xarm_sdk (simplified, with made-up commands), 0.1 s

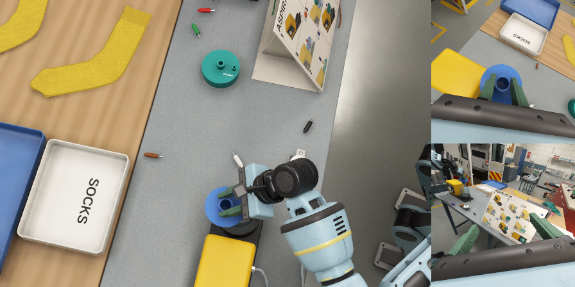R 308 -340 374, 72 63 -29, 69 -61 39, 110. L 551 453 220, 57 32 -75, 50 -87 1, 31. Base. Camera 381 831 1638, 16 -33 -93, -90 -43 -1
right.set_servo_cartesian([308.4, -339.6, 373.9, 126.8, -61.0, 98.1])
right.set_gripper_position(850)
left.set_servo_cartesian([551.0, 453.4, 219.7, 179.5, -41.2, 30.2])
left.set_gripper_position(238)
base.move(0.0, 0.0, 0.0)

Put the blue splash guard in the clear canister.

left.set_servo_cartesian([502.9, 417.7, 213.7, 180.1, -41.1, 23.2])
left.set_gripper_position(201)
base.move(-0.2, -0.2, 0.0)
